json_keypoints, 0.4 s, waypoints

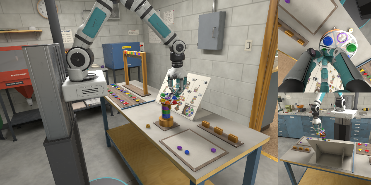R 549 -83 218, 0 0 -100, -3 100 0, 6, tips 0 -11 146, 11 -4 145, 6 9 145, -7 9 146, -11 -3 146. Base. Camera 121 -896 535, 23 92 -32, 96 -26 -6
{"arm": {"points": [548.5, -82.4, 337.8, 549.2, -95.5, 217.8, 548.4, -69.6, 217.8], "thumb": [0.0, -11.4, 145.8], "index": [11.0, -4.3, 144.8], "middle": [5.9, 8.6, 145.0], "ring": [-6.8, 8.8, 145.5], "little": [-10.8, -3.4, 146.2]}, "base": [0.0, 0.0, 0.000]}

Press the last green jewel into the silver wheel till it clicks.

{"arm": {"points": [550.0, -84.7, 357.4, 549.9, -94.8, 237.5, 549.5, -74.8, 237.4], "thumb": [0.0, -7.9, 144.0], "index": [4.7, -1.2, 142.4], "middle": [2.5, 3.5, 142.6], "ring": [-3.0, 3.9, 142.5], "little": [-3.0, -1.2, 142.0]}, "base": [0.1, 0.0, 0.000]}
